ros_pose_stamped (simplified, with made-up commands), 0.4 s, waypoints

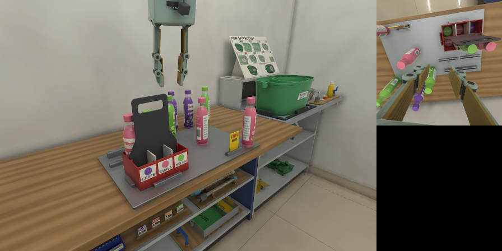R 444 -686 299, 18 -4 -98, 27 96 1, 56. Camera -124 -317 383, 74 -57 -35, -62 -79 -3
pose: {position: {x: 0.4438, y: -0.6857, z: 0.2992}, orientation: {x: 0.138, y: 0.986, z: -0.006, w: 0.093}}
gripper: {position: 0.0560}

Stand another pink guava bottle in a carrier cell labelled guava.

pose: {position: {x: 0.4496, y: -0.8162, z: 0.2731}, orientation: {x: 0.298, y: 0.949, z: -0.029, w: 0.094}}
